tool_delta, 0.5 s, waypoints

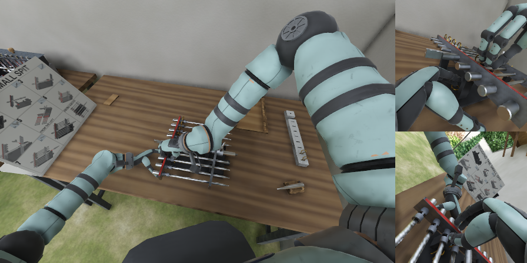R -94 507 292, -17 98 13, -95 -20 24, 16, tips 13 25 104, 18 54 105, 4 53 106. L -124 581 294, 85 39 -36, -40 0 -92, 81, tips 13 10 103, 18 -89 104, 3 -89 105. Base. Camera 612, 2 78 62, 100 -2 0

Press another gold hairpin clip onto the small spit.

R500500500500500500501t500500500i500500500m500500500 L496498508500500501499t500500500i500500500m500500500 B500500500
